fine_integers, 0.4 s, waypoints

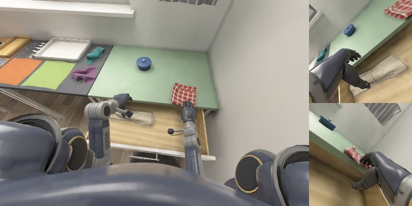R 415 -145 787, 63 0 -78, 78 0 63, 74, tips 15 3 125, 21 91 125, 4 92 125, -13 92 122, -28 93 108. L 360 202 853, 7 -1 -100, -99 11 -7, 89, tips 15 5 124, 21 -99 125, 4 -99 125, -12 -100 121, -27 -97 106. Base. Head 7 60. Camera 97 8 1397, 49 6 -87, 12 -99 0
41528,-14472,78715,18267,18233,6443,7406,1481,257,12454,2102,9128,12522,386,9198,12507,-1263,9166,12186,-2764,9263,10800,35954,20245,85316,-20654,23059,-847,8944,1464,546,12402,2144,-9908,12544,436,-9889,12498,-1245,-10030,12140,-2747,-9692,10609,0,0,0,1193,10491

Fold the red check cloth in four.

41652,-14368,79007,18171,18176,6581,6222,1480,926,12452,2099,8539,12527,388,8724,12508,-1253,8525,12187,-2765,8734,10916,35968,20266,85311,-20657,23065,-854,8918,1472,516,12405,2139,-9871,12547,437,-9908,12497,-1240,-10036,12135,-2802,-9912,10486,0,-9,1,1187,10488
